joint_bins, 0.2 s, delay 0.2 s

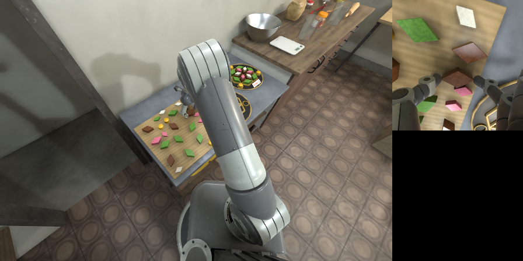R joints -36 45 -17 91 1 53 32, 617 237 43, 2 -2 -100, 84 -55 2, 63, tips 0 -44 176, 30 121 160, 0 42 178, -30 121 160. Torso joints 729. Camera 9 162 784, 53 4 -84, 7 -100 0

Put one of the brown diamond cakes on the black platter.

128 127 128 128 127 129 128 81 128 129 128 128 126 130 128 128 128 128 125 131 128
